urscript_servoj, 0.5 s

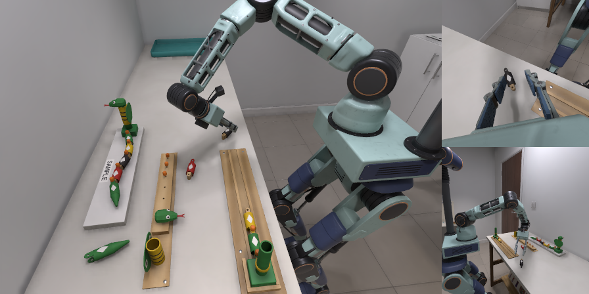R joints 43 62 50 100 -68 95 -5, 387 -197 81, -51 -50 -70, -70 71 0, 52. Torso joints 347. Base. Camera 478 553 589, -7 -77 -63, -100 10 -1
servoj([0.7439, 1.0903, 0.8799, 1.7533, -1.1803, 1.6668, -0.0939])
rq_move(159)
set_torso([0.347])
set_base([0.000, 0.000, 0.0000])

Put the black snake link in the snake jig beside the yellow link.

servoj([0.7774, 1.0769, 0.8500, 1.8389, -1.3191, 1.5831, -0.1799])
